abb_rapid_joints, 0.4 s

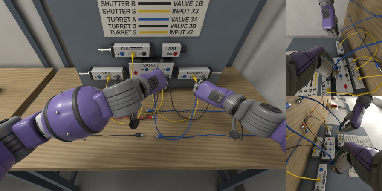R joints 47 70 -42 121 -7 -17 13, 549 -224 185, 89 -13 -44, 27 92 27, 1, tips 15 35 124, 16 57 126, 6 45 64, -10 43 57. L joints 78 28 -67 122 8 -68 -2, 543 -25 219, 80 17 -57, -32 93 -16, 1, tips 15 -35 124, 16 -58 126, 7 -45 64, -10 -43 57. Torso joints 441. Base. Head 0 45. Camera 164 0 527, 71 0 -70, 0 -100 0
T_ROB_R: MoveAbsJ [46.9,69.8,-42.4,121.4,-6.9,-16.8,12.6], vmax, fine, tool0;
T_ROB_R: g_MoveTo 0.8;
T_ROB_R: Set_thumb [15.4,35.1,124.3];
T_ROB_R: Set_index [15.8,56.7,126.4];
T_ROB_R: Set_middle [6.4,45.0,64.5];
T_ROB_R: Set_ring [-10.3,42.7,57.2];
T_ROB_L: MoveAbsJ [78.3,27.8,-66.7,121.8,7.5,-67.8,-2.2], vmax, fine, tool0;
T_ROB_L: g_MoveTo 1.2;
T_ROB_L: Set_thumb [15.0,-35.1,124.4];
T_ROB_L: Set_index [15.9,-58.1,126.3];
T_ROB_L: Set_middle [6.6,-44.6,64.2];
T_ROB_L: Set_ring [-9.9,-42.5,57.0];
Set_torso [440.5];
Set_base [0.0,0.0,0.0];
Set_head [0.0,44.7];

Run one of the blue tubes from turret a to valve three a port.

T_ROB_R: MoveAbsJ [82.5,64.6,-80.5,96.8,5.3,6.9,7.1], vmax, fine, tool0;
T_ROB_R: g_MoveTo 0.0;
T_ROB_R: Set_thumb [17.1,50.2,119.2];
T_ROB_R: Set_index [18.2,40.5,120.4];
T_ROB_R: Set_middle [6.3,45.0,63.5];
T_ROB_R: Set_ring [-10.3,42.7,56.7];
T_ROB_L: MoveAbsJ [80.9,22.6,-70.2,101.6,14.2,-42.8,-10.2], vmax, fine, tool0;
T_ROB_L: g_MoveTo 0.0;
T_ROB_L: Set_thumb [17.1,-51.1,118.4];
T_ROB_L: Set_index [19.2,-41.8,120.2];
T_ROB_L: Set_middle [6.6,-44.6,62.8];
T_ROB_L: Set_ring [-9.9,-42.6,56.6];
Set_base [0.1,0.0,0.0];
